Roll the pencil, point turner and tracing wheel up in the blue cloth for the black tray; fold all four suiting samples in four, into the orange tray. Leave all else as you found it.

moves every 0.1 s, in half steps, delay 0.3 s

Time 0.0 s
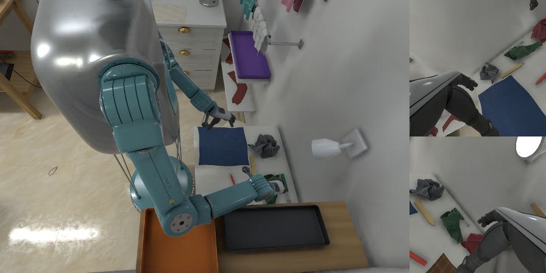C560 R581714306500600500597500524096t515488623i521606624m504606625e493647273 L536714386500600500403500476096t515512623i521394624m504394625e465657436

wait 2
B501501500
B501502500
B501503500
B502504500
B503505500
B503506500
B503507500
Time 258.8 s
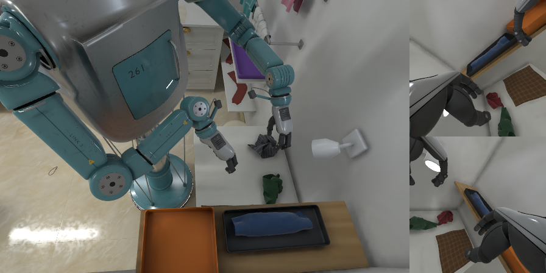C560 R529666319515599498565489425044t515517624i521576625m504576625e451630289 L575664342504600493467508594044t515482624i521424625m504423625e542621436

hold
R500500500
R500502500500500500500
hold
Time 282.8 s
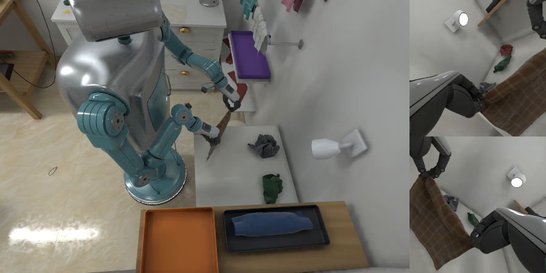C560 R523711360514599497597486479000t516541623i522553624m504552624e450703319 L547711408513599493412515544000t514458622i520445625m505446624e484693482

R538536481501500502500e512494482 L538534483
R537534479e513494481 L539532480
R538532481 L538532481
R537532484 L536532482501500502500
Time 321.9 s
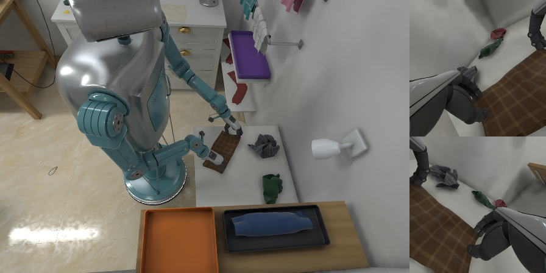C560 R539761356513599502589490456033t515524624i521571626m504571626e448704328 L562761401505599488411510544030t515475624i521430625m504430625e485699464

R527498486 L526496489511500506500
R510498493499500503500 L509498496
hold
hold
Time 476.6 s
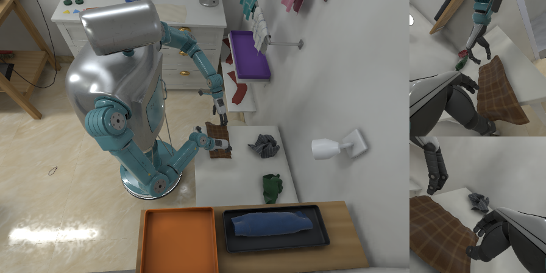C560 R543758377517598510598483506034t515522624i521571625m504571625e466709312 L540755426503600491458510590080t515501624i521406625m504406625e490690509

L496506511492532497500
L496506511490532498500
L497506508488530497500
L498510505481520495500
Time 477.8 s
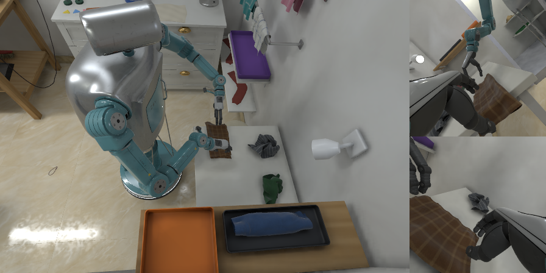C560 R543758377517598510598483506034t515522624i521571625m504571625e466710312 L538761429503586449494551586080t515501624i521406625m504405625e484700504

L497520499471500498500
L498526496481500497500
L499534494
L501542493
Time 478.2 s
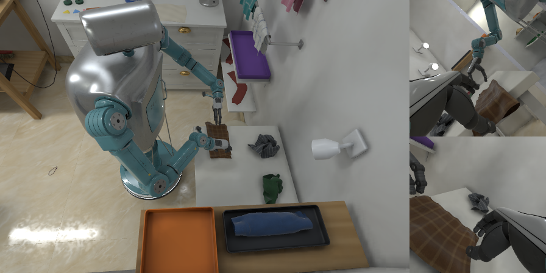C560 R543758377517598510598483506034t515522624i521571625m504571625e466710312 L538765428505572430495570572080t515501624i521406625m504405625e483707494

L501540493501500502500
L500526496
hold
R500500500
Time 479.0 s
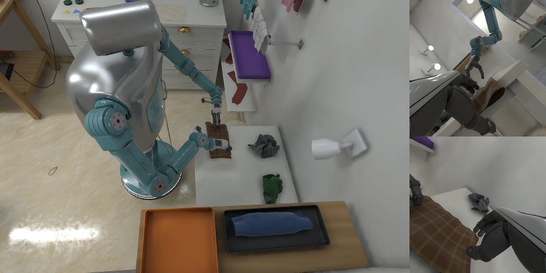C560 R543758377517598510598483506034t515522624i521571625m504571625e466710312 L538774426505569428495572569080t515501624i521406625m504405625e488710483

L501500467
L503498466
L503498466
L502498471
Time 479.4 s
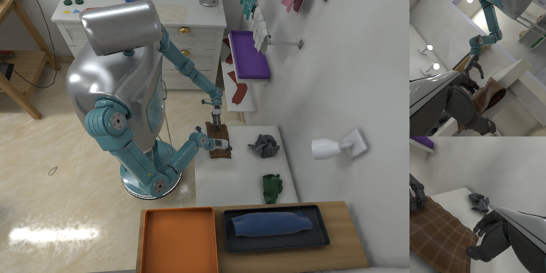C560 R543759377517598510598483506034t515522624i521571625m504571625e466710312 L538774422505570428495572569080t515501624i521406625m504405625e488711481

L501492487e500498509
L499486503e495494524
L499482513
L499480512
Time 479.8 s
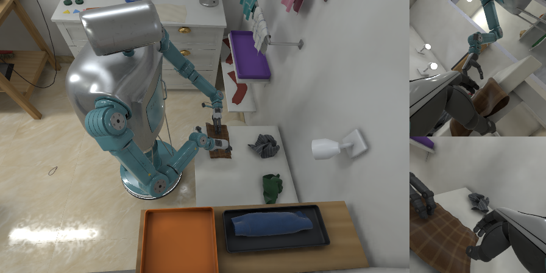C560 R543759377517598510598483506034t515522624i521571625m504571625e466710312 L539773416504570428495572569080t515501624i521406625m504405625e488711480

L500478509
L502476504
L501476502
L498476501
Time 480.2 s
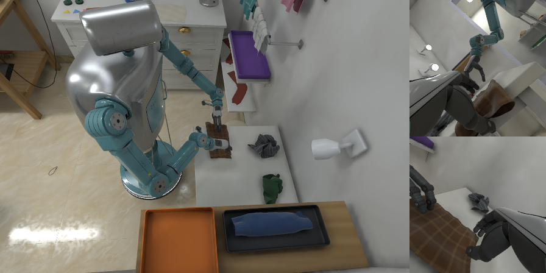C560 R543758377517598510598483506034t515522624i521571625m504571625e466710312 L538769419505570428495572570080t515501624i521406625m504405625e486710486

L500476500
L500476500
L500486500
hold
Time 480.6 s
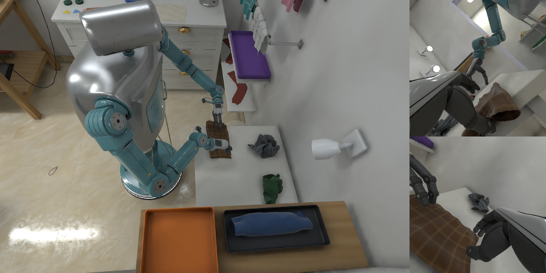C560 R543758377517598510598483506034t515522624i521571625m504571625e466710312 L538763419505570428495572570080t515501624i521406625m504405625e484709490

L500500500
hold
Lt500497500i500502500m500502500
L499502503t500494500i500505500m500505500
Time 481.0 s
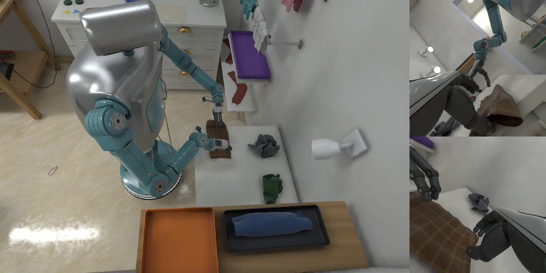C560 R543759377517598510598483506034t515522624i521571625m504571625e466710312 L538762419505570428495572569080t515501624i521406625m504406625e483708492

hold
L500504504t500494500i500505500m500505500
L500504504t500495500i500505500m500505500
L500504504t500495500i500505500m500505500
L500504504t500495500i500505500m500505500
L500506504t500495500i500505500m500505500
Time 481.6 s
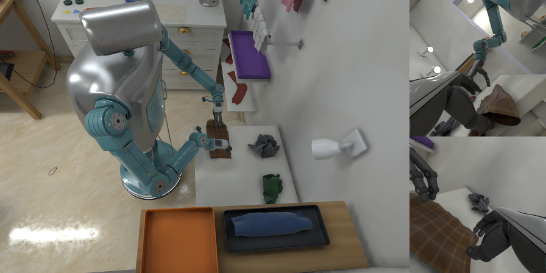C560 R543758377517598510598483506034t515522624i521571625m504571625e466710312 L538762420505570428495572569068t515494624i521412625m504411625e483708491

L500504504t500495500i500505500m500505500
L500504504t500496500i500505500m500505500
L500504504t500496500i500505500m500505500
L500504504t500496500i500505500m500505500
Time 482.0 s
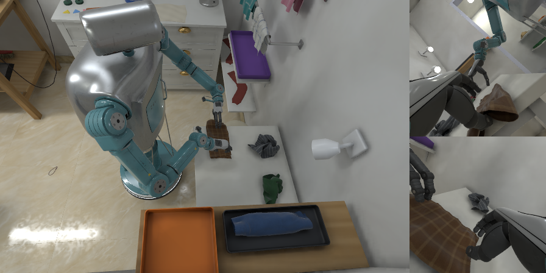C560 R543759377517598510598483506034t515522624i521571625m504571625e466710312 L538763420505570428495572569056t515488624i521418625m504417625e483709491

L500504504t500496500i500505500m500505500
L500504504t500496500i500505500m500505500
L500504504t500496500i500505500m500505500
L500504504t500496500i500505500m500505500
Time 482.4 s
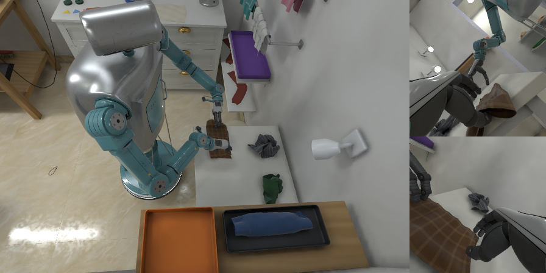C560 R543759377517598510598483506034t515522624i521571625m504571625e466710312 L538764421505570428495572569045t515484624i521424625m504423625e484709491

L500504504t500496500i500505500m500505500
L500504504t500496500i500505500m500505500
L500504504t500496500i500505500m500505500
L500504504t500496500i500505500m500505500
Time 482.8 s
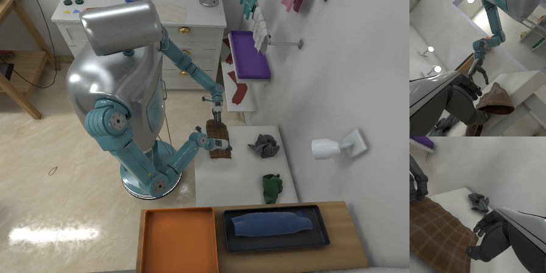C560 R543759377517598510598483506034t515522624i521571625m504571625e466710312 L538765422505570428495572569033t515479624i521431625m504430625e484709490

L500504504t500496500i500505500m500505500
L500506504t500496500i500506500m500505500
L500506504t500495500i500506500m500505500
L500504504t500495500i500506500m500506500
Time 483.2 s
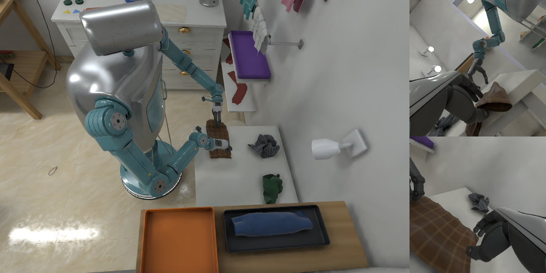C560 R543759377517598510598483506034t515522624i521571625m504571625e466710312 L538766423505570428495572569024t515475624i521436626m504436625e484709490

L500504504t500495500i500506500m500506500
L500504504t500495500i500506500m500506500
L500504504t500495500i500506500m500506500
L500504504t500495500i500507499m500506500
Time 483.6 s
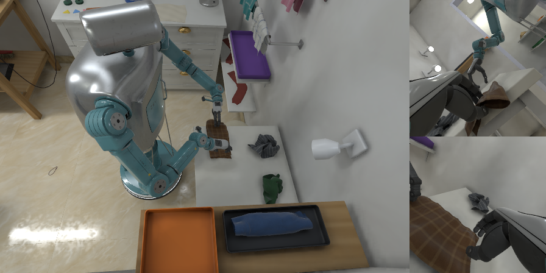C560 R543759377517598510598483506034t515522624i521571625m504571625e466710312 L538767424505570428495572569012t515470624i521443626m504442626e484709490

L500504504t500495500i500506498m500506499
Lt500495500m500505500
Lt500493500
Lt500496499i500501500m500501499
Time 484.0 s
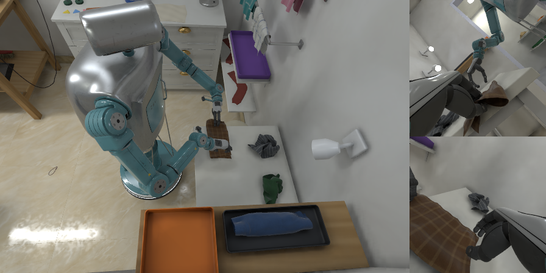C560 R543759377517598510598483506034t515522624i521571625m504571625e466710312 L538768425505570428495572569000t515465625i521450626m504449626e484709489

Lt501489496i499506498m501504497
Lt501482494i498511496m501507496
Lt502478492i498514494m501508496
hold
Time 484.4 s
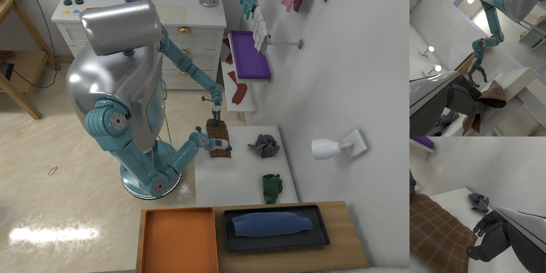C560 R543759377517598510598483506034t515522624i521571625m504571625e466710312 L538768425505570428495572569000t515464626i522449626m504451626e484709489

hold
hold
L500498500502500499500
L501482497509500500500
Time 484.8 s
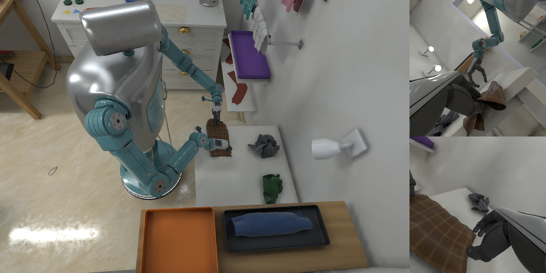C560 R543759377517598510598483506034t515522624i521571625m504571625e466710312 L538768425505570428495572569000t514463625i520450625m505452626e484709489

L499466494515500500500
L499456492518500501500e491470554
L500452491519500503500e501464552
L502446486521500502500e510458548
L502438479522500501500
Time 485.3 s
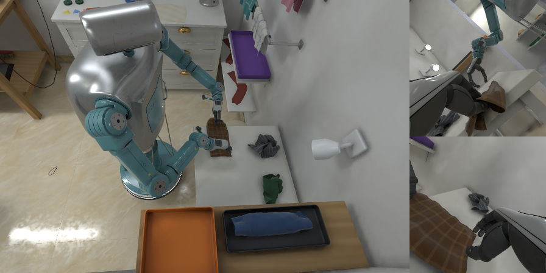C560 R543758377517598510598483506034t515522624i521571625m504571625e466710312 L538763425505575434495566575000t514463625i520450625m505452626e482705497

L501434478524500500500
L501434478525500502500
L501434478525500502500
L500434476523500503500
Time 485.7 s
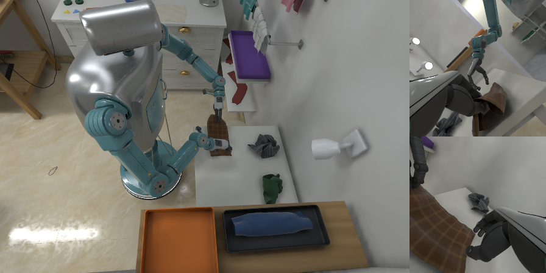C560 R543758377517598510598483506034t515522624i521571625m504571625e466709312 L538752422504585447494553584000t514463625i520450625m505452626e486696507

L500438476521500502500
L501442478516500502500
L501444478514500502500e537462495
L501444478514500502500
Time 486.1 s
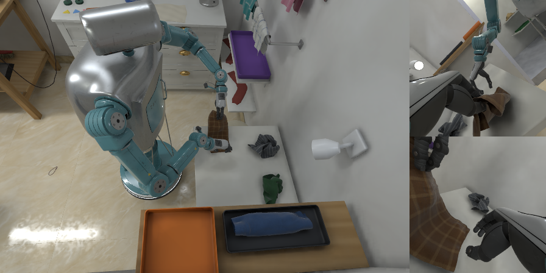C560 R543759377517598510598483506034t515522624i521571625m504571625e466709312 L538738418503593463494537593000t514463625i520450625m505452626e494684510

L503444477516500502500
L502446479516500502500
L501448487512500501500
L500450496
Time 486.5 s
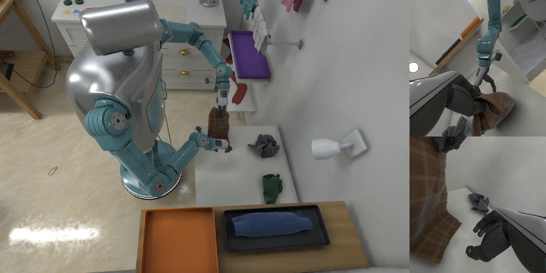C560 R543759377517598510598483506034t515522624i521571625m504571625e466709312 L539725413502597475494525597000t514463625i520450625m505452626e502677509

L500452500503500501500
L500452500503500501500
L499454498503500501500
L500456500503500501500
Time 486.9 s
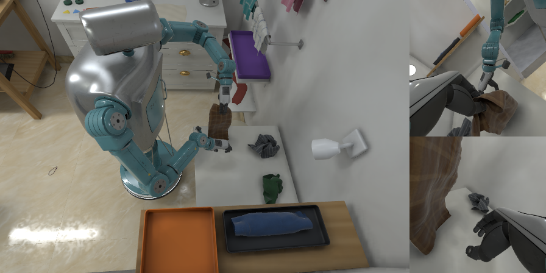C560 R543759377517598510598483506034t515522624i521571625m504571625e466709312 L539716411502598481493520598000t514463625i520450625m505452626e505673507

L500472500
L500490500
hold
hold
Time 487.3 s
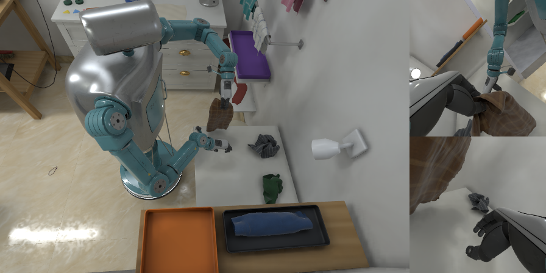C560 R543758377517598510598483506034t515522624i521571625m504571625e466709312 L539706411501598483493517598000t514463625i520450625m505452626e507670507

hold
hold
hold
hold
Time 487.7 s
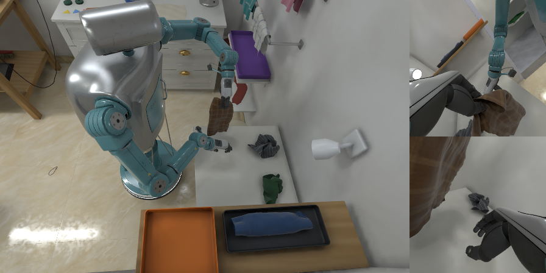C560 R543759377517598510598483506034t515522624i521571625m504571625e466709312 L539706411501598483493517598000t514463625i520450625m505452626e507670507

hold
hold
hold
hold
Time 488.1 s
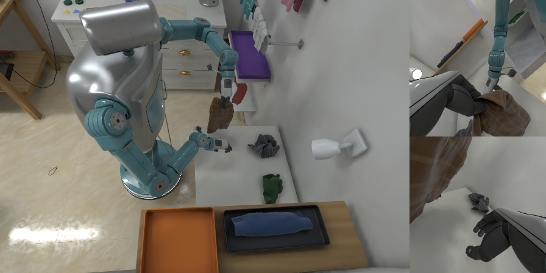C560 R543759377517598510598483506034t515522624i521571625m504571625e466709312 L539706411501598483493517598000t514463625i520450625m505452626e507670507

hold
hold
hold
hold
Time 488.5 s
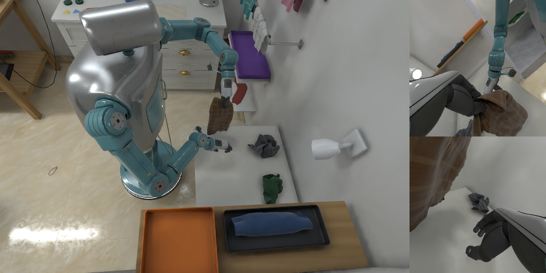C560 R543759377517598510598483506034t515522624i521571625m504571625e466709312 L539706411501598483493517598000t514463625i520450625m505452626e507670507

hold
hold
hold
hold
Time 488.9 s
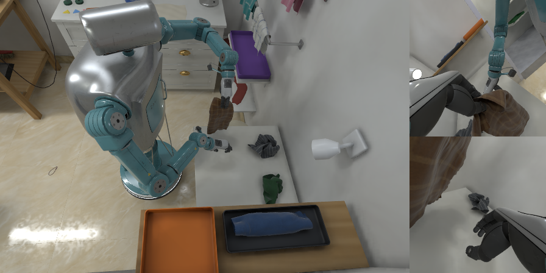C560 R543759377517598510598483506034t515522624i521571625m504571625e466709312 L539706411501598483493517598000t514463625i520450625m505452626e507670507

hold
hold
R500496500 L500496500
R500490500e493496505 L500490500e499494498
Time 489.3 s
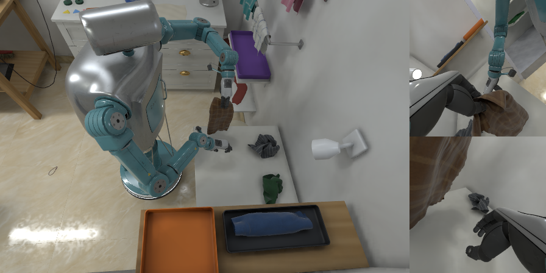C560 R543759377517598510598483506034t515522624i521571625m504571625e466709312 L539706411501598483493517598000t514463625i520450625m505452626e507670507

R502480499e485492511 L500480500e497488497
R500472500e480484515 L500472500501500497500e493482494
R500466500e480474515 L500466500e491476495
R500458500499500498500e480466515 L497458499e490470493
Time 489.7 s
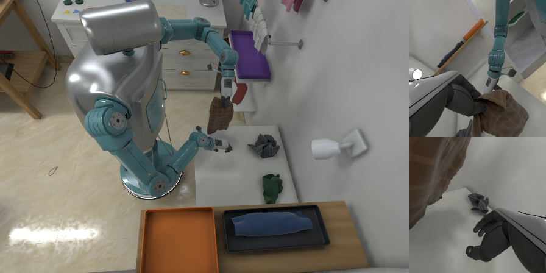C560 R543756377517598510598483506034t515522624i521571625m504571625e465709313 L539704411501598483493517598000t514463625i520450625m505452626e507669507

R500452500e482464514 L499450498e493464494
R498446501e484464514 L500446500e493462494
R500452500e488462512 L500452500e493462494
R500454500e490460511 L500454500e493462494
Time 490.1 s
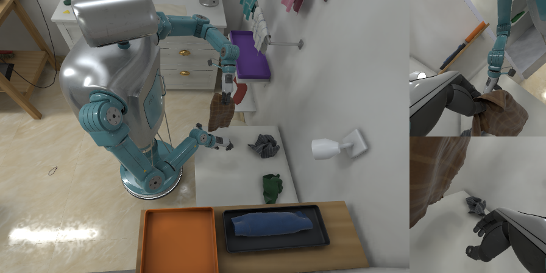C560 R543749377517598510598482506034t515522624i521571625m504571625e461702316 L538696411502599483494517598000t514463625i520450625m505452626e505662505

R500458500e490460511 L500458500e494462496
R500458500e491460510 L500458500e494462496
R500460500e491460508 L500460500e494462496
R500458500e491460508 L500458500e494462496
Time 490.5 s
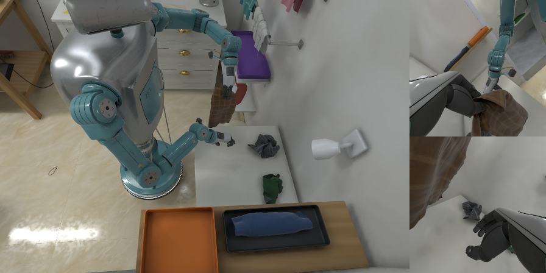C560 R543737377517598510598482506034t515522624i521571625m504571625e458694319 L539685411502599483494517598000t514463625i520450625m505452626e504654504

R500460500e491460508 L500460500e494462496
R500458500e492460508 L500458500e494462496
R500458500e492460508 L500458500e494462496
R500460500e492460508 L500460500e494462496
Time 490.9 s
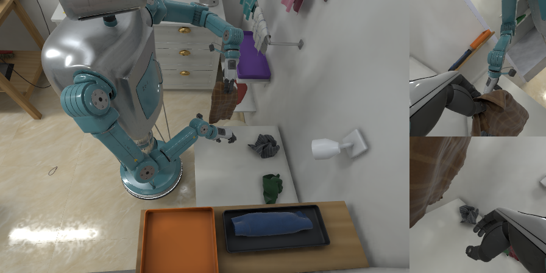C560 R543729377517598510598482506034t515522624i521571625m504571625e457685321 L539677411502599483494517598000t514463625i520450625m505452626e503646503

R500458500e492460508 L500458500e494462496
R500458500e492460508 L500458500e496462495
R500460500e492460508 L500460500e496462495
R500458500e494460507 L500458500e497462497
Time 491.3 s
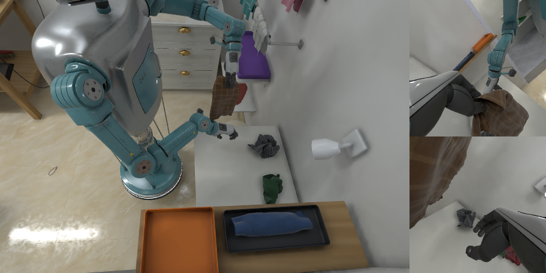C560 R543719377517598510598482506034t515522624i521571625m504571625e455677322 L539667411502599483494517598000t514463625i520450625m505452626e502638502

R500458500e494460507 L500458500e497462497
R500458500e495460509 L500458500e497462497
R500462500e493460510 L500462500e497462497
R500460500e495460509 L500460500e497462497
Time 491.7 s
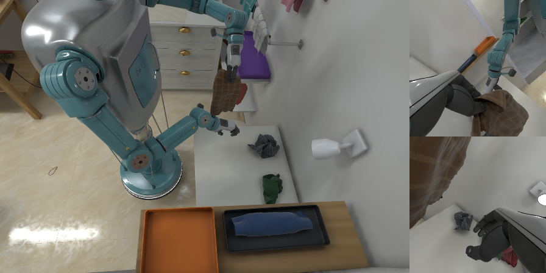C560 R543711377517598510598482506034t515522624i521571625m504571625e454668324 L539659411502599483494517598000t514463625i520450625m505452626e501630502

R500460500e494460507 L502460499e497462497
R500458500e495460509 L502456499e498462496
R500460500e495460509 L500458500e497464497
R500458500501500502500e495460509 L500458500e497464497
